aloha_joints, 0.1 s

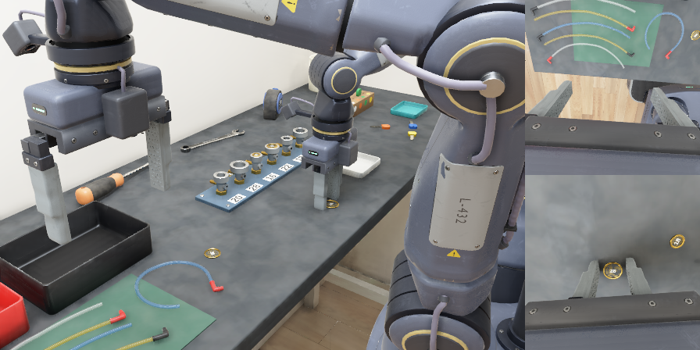R joints -36 22 4 112 -19 61 51, 333 -26 12, 0 0 -100, 0 -100 0, 37. L joints 17 -4 -2 76 -19 101 -24, 315 436 220, 0 0 -100, 0 -100 0, 110. Torso joints 374. Camera -53 708 465, 52 -73 -45, -81 -58 0
[0.300, -0.077, -0.036, 1.324, -0.339, 1.765, -0.424, 1.00, -0.627, 0.379, 0.072, 1.949, -0.336, 1.073, 0.898, 0.33, 0.374]

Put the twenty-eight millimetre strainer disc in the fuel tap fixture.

[0.300, -0.077, -0.036, 1.324, -0.339, 1.765, -0.424, 1.00, -0.627, 0.380, 0.072, 1.950, -0.335, 1.071, 0.898, 0.22, 0.374]
